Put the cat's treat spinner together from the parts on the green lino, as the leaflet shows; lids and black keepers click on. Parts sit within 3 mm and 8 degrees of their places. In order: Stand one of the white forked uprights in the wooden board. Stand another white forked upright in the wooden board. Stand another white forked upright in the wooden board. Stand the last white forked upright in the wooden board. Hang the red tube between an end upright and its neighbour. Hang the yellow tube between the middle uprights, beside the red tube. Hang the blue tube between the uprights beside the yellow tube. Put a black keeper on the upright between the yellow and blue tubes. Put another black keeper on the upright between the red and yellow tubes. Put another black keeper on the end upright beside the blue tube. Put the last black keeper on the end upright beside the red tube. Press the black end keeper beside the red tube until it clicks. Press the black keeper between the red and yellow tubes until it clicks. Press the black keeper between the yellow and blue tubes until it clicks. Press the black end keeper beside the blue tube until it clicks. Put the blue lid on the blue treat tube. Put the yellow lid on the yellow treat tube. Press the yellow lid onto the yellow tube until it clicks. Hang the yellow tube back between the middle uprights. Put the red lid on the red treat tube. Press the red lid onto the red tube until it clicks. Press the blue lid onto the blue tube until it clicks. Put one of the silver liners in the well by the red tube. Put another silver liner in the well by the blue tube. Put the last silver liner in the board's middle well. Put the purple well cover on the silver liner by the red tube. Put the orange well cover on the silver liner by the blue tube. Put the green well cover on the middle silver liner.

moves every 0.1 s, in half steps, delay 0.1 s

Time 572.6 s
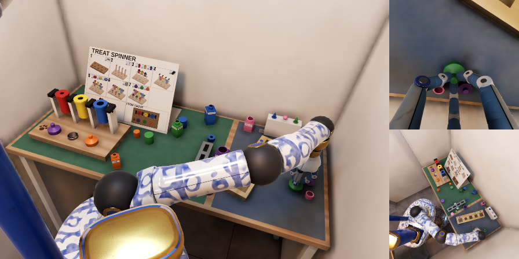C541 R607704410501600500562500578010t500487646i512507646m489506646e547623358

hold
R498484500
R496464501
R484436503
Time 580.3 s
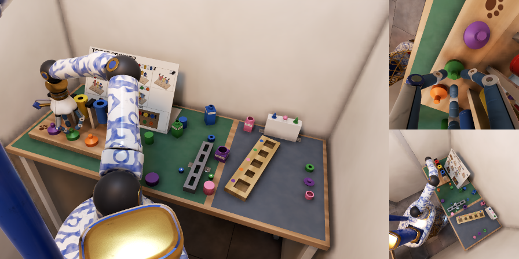C541 R393693464502600500534499594034t500474646i521513647m478512647e460606425

R591452464500500498500i509505500
R603456460
R604458457
R605458459
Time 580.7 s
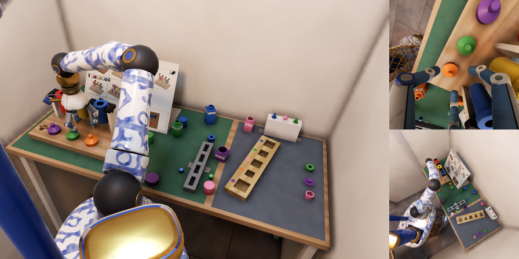C541 R410682457502600501533498594063t500461646i534520647m466520647e476594417

R601460460
R595462463
R578468468
R555478478
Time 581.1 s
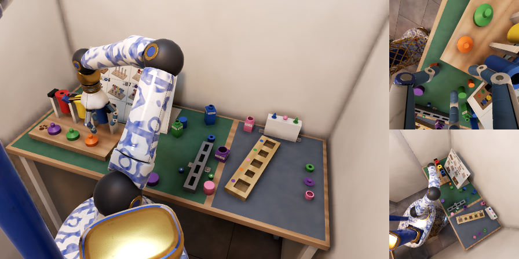C541 R430674449501600501533498594064t500460646i534520647m465520647e492584403

R529488489
R511496496
hold
hold
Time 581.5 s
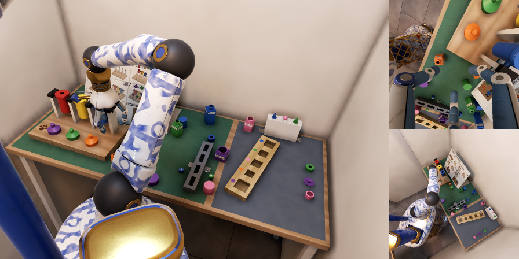C541 R438671445502600500533499594064t500460646i534520647m465520647e496581397

hold
hold
hold
hold
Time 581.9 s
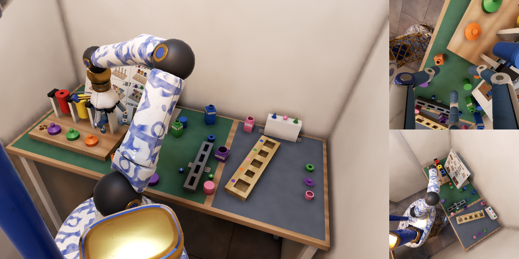C541 R438671445502600500533499594064t500460646i534520647m465520647e496581397

hold
hold
hold
hold
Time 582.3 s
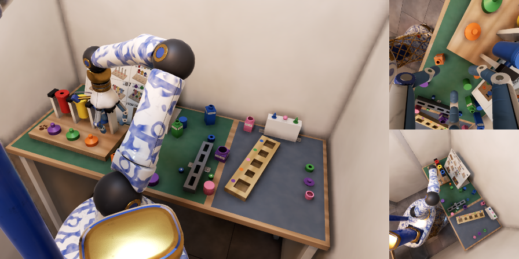C541 R438671445502600500533499594064t500460646i534520647m465520647e496581397

done
